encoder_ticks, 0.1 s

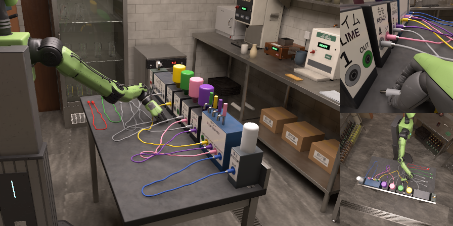R joints 13 47 52 -92 159, 299 -704 14, 10 -57 -82, -98 -18 0, 3, tips 17 34 124, 16 60 125, 7 44 70, -10 40 62. Torso joints 778. Base. Camera -1354 -420 845, 89 -17 -42, -17 -99 4
2193,2583,2640,1001,3860,3,17,34,124,16,60,125,7,44,70,-10,40,62,778,0,0,2048

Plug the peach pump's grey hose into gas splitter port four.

2194,2582,2638,1002,3859,0,17,42,122,17,52,123,7,44,67,-10,40,59,778,0,0,2048
